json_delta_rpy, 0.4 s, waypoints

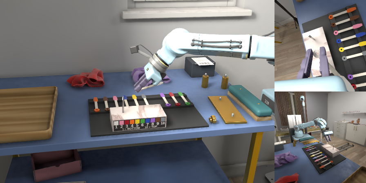R 794 115 142, 65 -7 -75, -11 -99 0, 18. Camera 960 1059 547, -16 -90 -41, -99 17 1

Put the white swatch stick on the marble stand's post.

{"arm": {"position": {"x": 30.3, "y": 24.1, "z": 0.5}, "rotation": {"roll": 0.0, "pitch": 0.2, "yaw": -27.2}, "grip": 0.18}}
